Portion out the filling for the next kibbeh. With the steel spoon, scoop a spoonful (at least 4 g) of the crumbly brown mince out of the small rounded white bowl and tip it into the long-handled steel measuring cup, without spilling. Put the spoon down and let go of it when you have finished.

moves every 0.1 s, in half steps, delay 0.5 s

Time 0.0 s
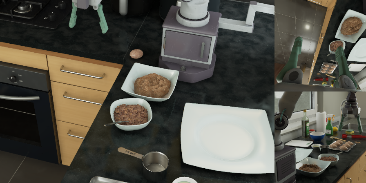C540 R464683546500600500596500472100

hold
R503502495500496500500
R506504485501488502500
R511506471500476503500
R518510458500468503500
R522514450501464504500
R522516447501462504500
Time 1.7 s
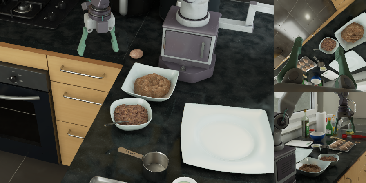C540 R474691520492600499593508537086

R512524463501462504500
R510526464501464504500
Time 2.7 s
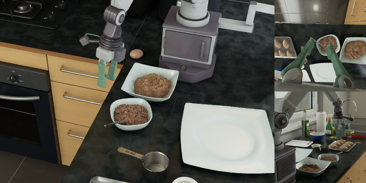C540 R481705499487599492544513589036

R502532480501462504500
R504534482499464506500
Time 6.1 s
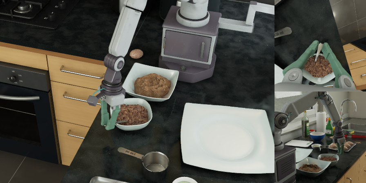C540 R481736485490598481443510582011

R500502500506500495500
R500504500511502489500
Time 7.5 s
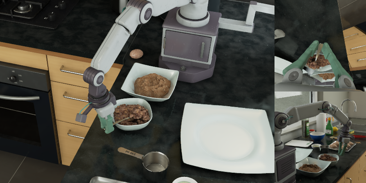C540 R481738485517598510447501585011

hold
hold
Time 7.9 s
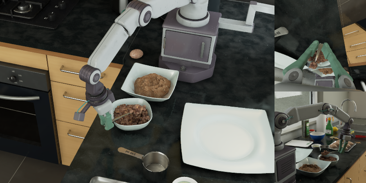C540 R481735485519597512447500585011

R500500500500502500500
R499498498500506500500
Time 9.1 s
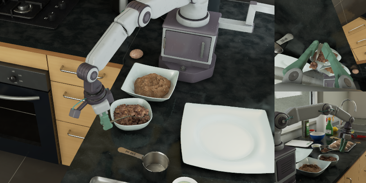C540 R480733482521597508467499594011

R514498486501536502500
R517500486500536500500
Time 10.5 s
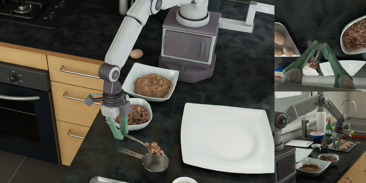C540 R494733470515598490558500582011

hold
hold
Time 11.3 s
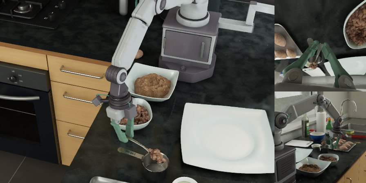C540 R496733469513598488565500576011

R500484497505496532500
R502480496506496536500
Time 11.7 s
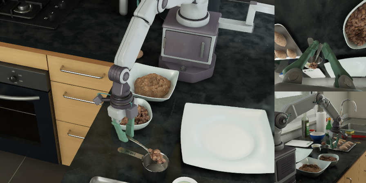C540 R496732469507599490565504576011

R505478496506496536500
R509478495504496538500
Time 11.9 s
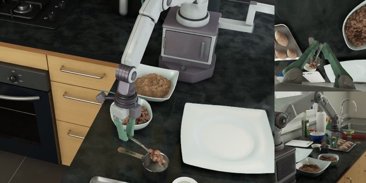C540 R496731469495600492563510577011

R511476494504494538500
R512478496504494538500
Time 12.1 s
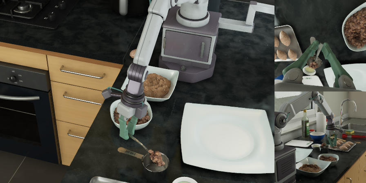C540 R497728468481598494559516579011

R513478494504494538500
R516480495504494538500
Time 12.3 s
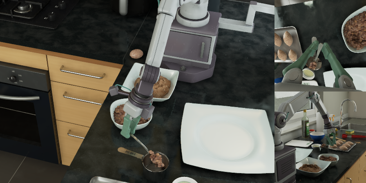C540 R497726468467594496555522581011

R521480494504494538500
R522480493502494539500
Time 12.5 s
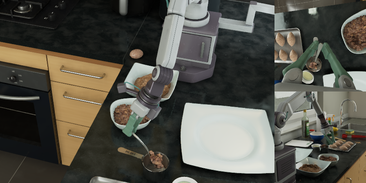C540 R499723467454589497549529582011

R525480493501492537500
R526482495501492537500
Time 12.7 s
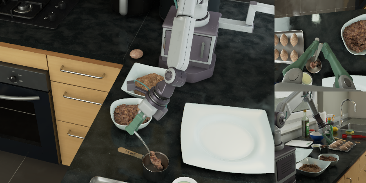C540 R500721466442582497543534584011

R528486496501492537500
R528488496501492537500
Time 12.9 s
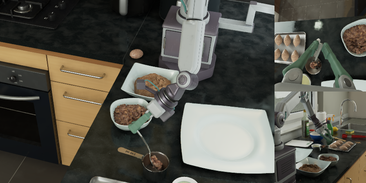C540 R502719466431572497536538585011

R526490497500492536500
R524492499500492533500
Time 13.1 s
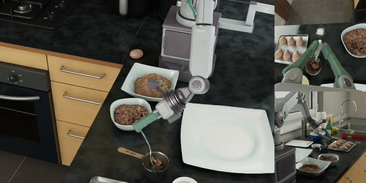C540 R505717465421562495527542586011

R519496498500494523500
R512498499500496516500
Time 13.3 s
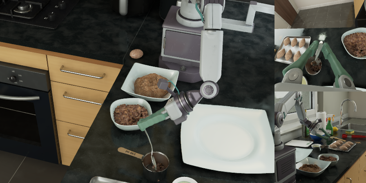C540 R508715464414550493518545587011

R506500501
R503500500
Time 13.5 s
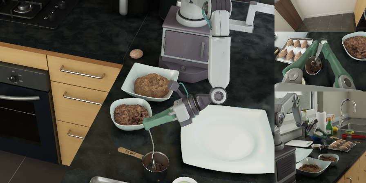C540 R511714464408537490509547588011

R500500500
hold
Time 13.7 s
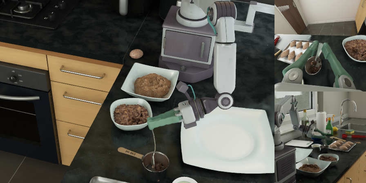C540 R513713464405528488503547588011

hold
hold
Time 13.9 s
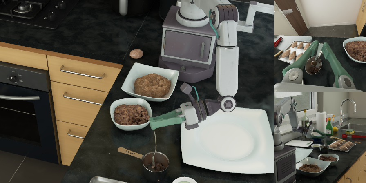C540 R514713464404525487500547588011

R492492496503498495500
R484482492510494487500
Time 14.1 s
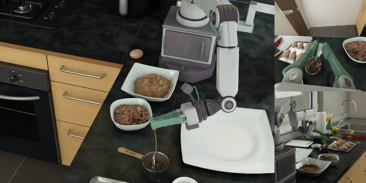C540 R514713464404525487500547588011

R474470490514490479500
R467462490517488474500
R463460501521486471500
R461464512519484470500
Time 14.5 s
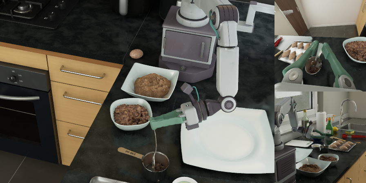C540 R514713464404526487500547588011

R459474522518484471500
R457486529519486472500
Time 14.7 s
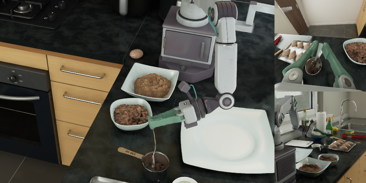C540 R512710463407532485501543590011

R458498531519486472500
R459506532518484471500
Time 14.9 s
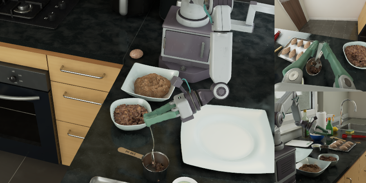C540 R508706462411543483500536593011

R461514531519484472500
R463520531519484472500
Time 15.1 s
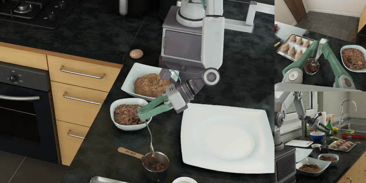C540 R503702464418555481498530595011

R465526533519482472500
R466530532518480471500
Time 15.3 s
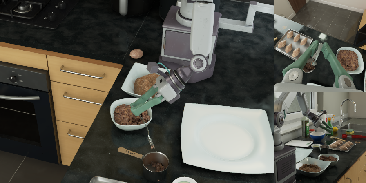C540 R499701467426564481496523597011

R469536529518480471500
R472540529516480472500
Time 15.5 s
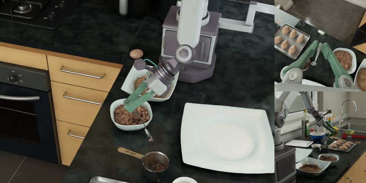C540 R494702471435573481492517598011

R475546530516478472500
R480552526516478472500
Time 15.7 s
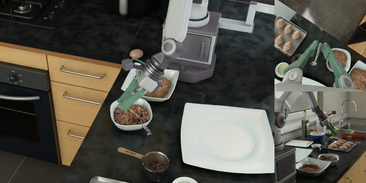C540 R490705475444581483487511599011

R486558524515478473500
R489564519513476472500
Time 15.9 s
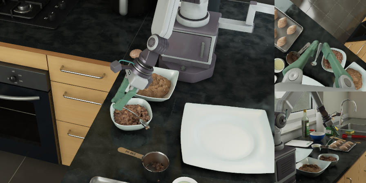C540 R487708478455588485481507598011

R492566509512474473500
R497564500510476474500
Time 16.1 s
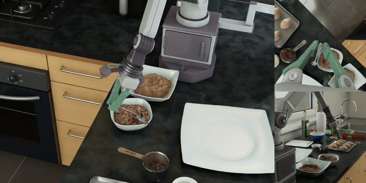C540 R483713481465593487474504597011

R502552496507480479500
R503540495503484485500
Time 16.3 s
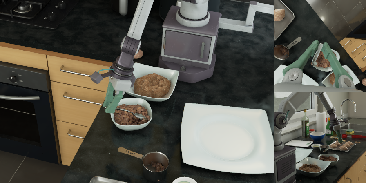C540 R481719484477597491467501594011

R502526496
R502514499
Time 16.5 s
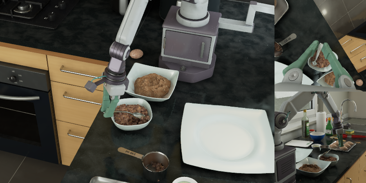C540 R480726486488599494458501591011

R500504500500500500500
hold
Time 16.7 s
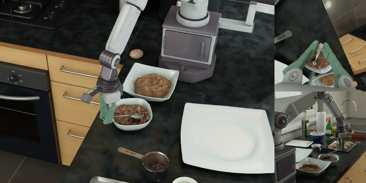C540 R480733485498600497451502587011

hold
hold
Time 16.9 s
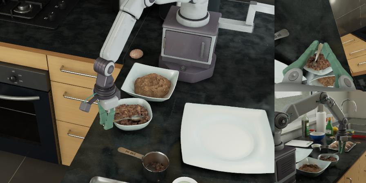C540 R480737485503600498446504584011

R500500500500500500529
hold
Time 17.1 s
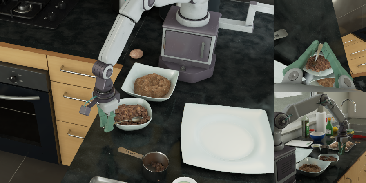C540 R481738485503600498446504584011

hold
hold
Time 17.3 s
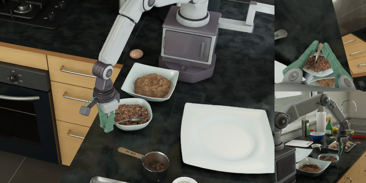C540 R480738485503600498446504584011

hold
R500494500
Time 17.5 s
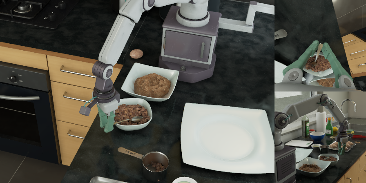C540 R480738485503600498446504584011

R500482500
R500462500
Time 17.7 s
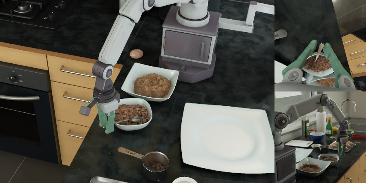C540 R480738485503600498446504584038

R498444501
R498432501
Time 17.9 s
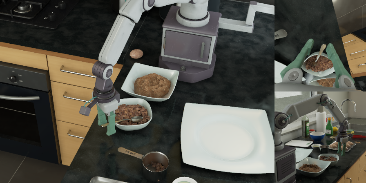C540 R480738485503600498446504584040

R498430501
R500442500
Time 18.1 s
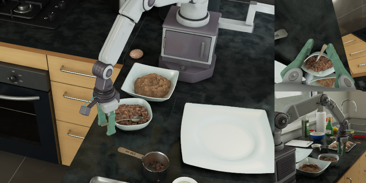C540 R480737485503600498446504584040

R500462500
R500480500
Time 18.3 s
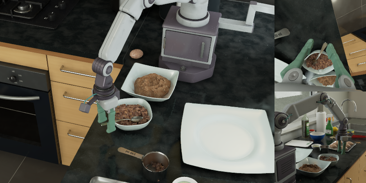C540 R480732485503600497446504584040

R500492500
hold
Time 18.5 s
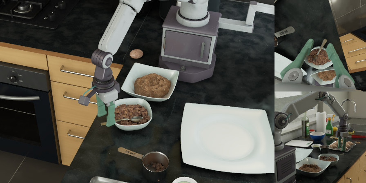C540 R480724485503600497446504584040

hold
hold
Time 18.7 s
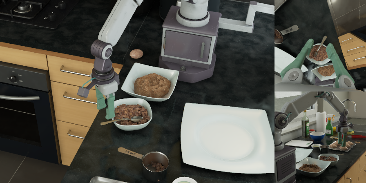C540 R480719485503600497446504584040

hold
hold
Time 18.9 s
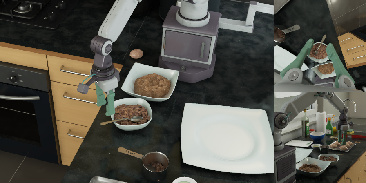C540 R480717485503600498446504584040

hold
hold
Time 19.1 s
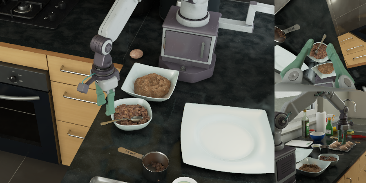C540 R480717485503600498446504584040

hold
hold
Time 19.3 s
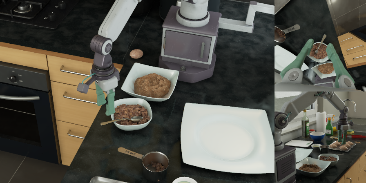C540 R480717485503600498446504584040

hold
hold
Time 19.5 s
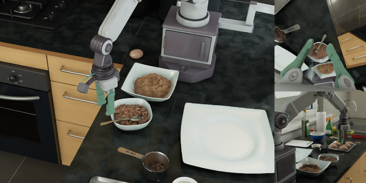C540 R480717485503600498446504584040

hold
hold
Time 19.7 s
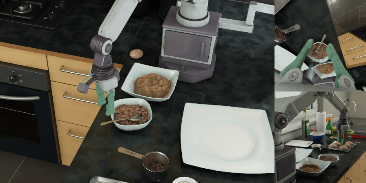C540 R480717485503600498446504584040

hold
hold
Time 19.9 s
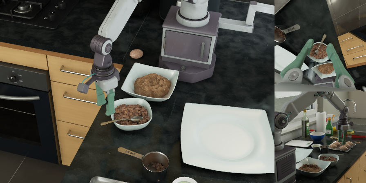C540 R480717485503600498446504584040

hold
hold
